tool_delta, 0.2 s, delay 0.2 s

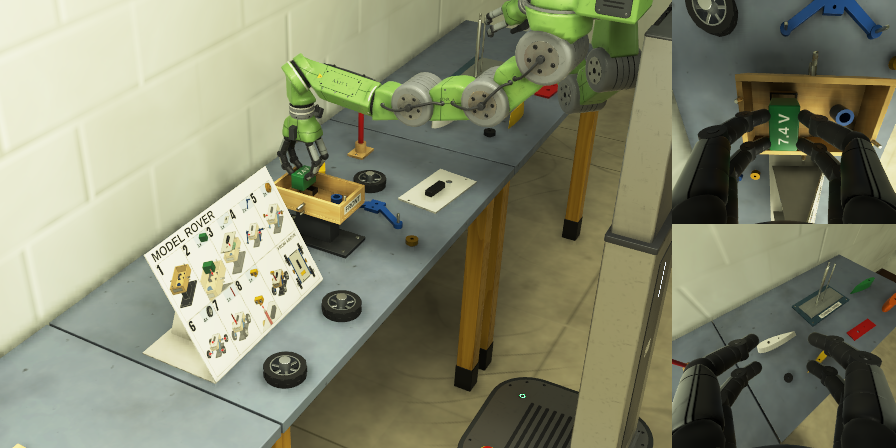R 461 935 2553, -30 64 71, 92 0 39, 54, tips 18 -35 146, 18 35 147, -18 35 147, -18 -36 147. L -82 1111 2037, 0 100 1, 86 0 -51, 29, tips 18 22 146, 18 -23 146, -18 -23 146, -18 23 146. Base. Camera 1293, 0 53 85, 100 0 0

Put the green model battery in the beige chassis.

R500500500500500500499t500500500i500500500m500500500r500500500 L498500510501502501485t500485495i500521492m500521492r500479493 B500500500
